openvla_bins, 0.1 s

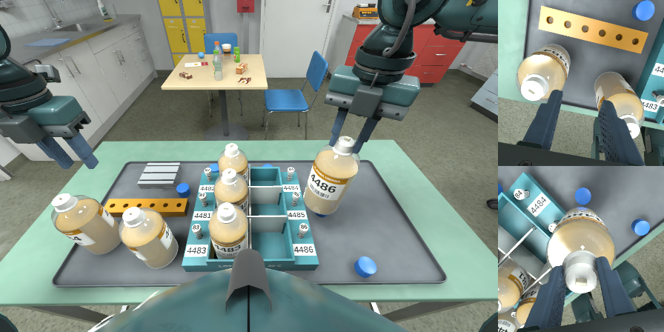R 180 -45 361, 0 71 70, 87 35 -35, 31. L -327 -9 371, 0 71 71, 100 -1 1, 38. Base. Head 0 45. Camera 531, 0 -71 -71

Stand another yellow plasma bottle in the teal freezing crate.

111 134 119 128 128 128 0 128 128 128 128 128 128 88 128 128 128 128 128
